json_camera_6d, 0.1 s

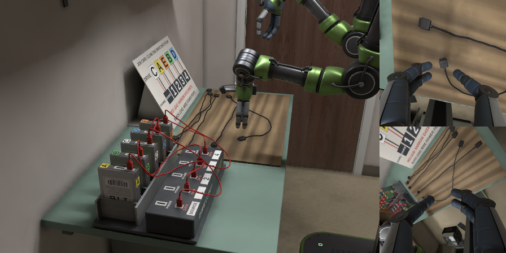R 289 -364 1625, -32 92 22, 71 7 70, 32, tips 0 -25 146, 12 24 147, -12 24 147. L 182 -19 1460, -3 92 39, 12 -38 92, 41, tips 0 29 145, 12 -28 147, -12 -29 147. Base. Camera 690, -2 -90 -43
{"right": {"position": [0.289, -0.364, 1.625], "rotation": [-0.630, -0.382, 0.676, 0.709, 0.073, 0.702], "gripper": 0.032, "thumb": [0.000, -0.025, 0.146], "index": [0.012, 0.024, 0.147], "middle": [-0.012, 0.024, 0.147]}, "left": {"position": [0.182, -0.019, 1.460], "rotation": [-0.992, -0.073, 0.102, 0.123, -0.384, 0.915], "gripper": 0.041, "thumb": [0.000, 0.029, 0.145], "index": [0.012, -0.028, 0.147], "middle": [-0.012, -0.029, 0.147]}, "base": [0.000, 0.000, 0.000]}

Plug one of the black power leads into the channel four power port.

{"right": {"position": [0.289, -0.364, 1.625], "rotation": [-0.630, -0.382, 0.676, 0.709, 0.073, 0.702], "gripper": 0.032, "thumb": [0.000, -0.025, 0.146], "index": [0.012, 0.024, 0.147], "middle": [-0.012, 0.023, 0.147]}, "left": {"position": [0.182, -0.012, 1.463], "rotation": [-0.993, -0.073, 0.092, 0.114, -0.385, 0.916], "gripper": 0.041, "thumb": [0.000, 0.029, 0.145], "index": [0.012, -0.028, 0.147], "middle": [-0.012, -0.029, 0.147]}, "base": [0.000, 0.000, 0.000]}
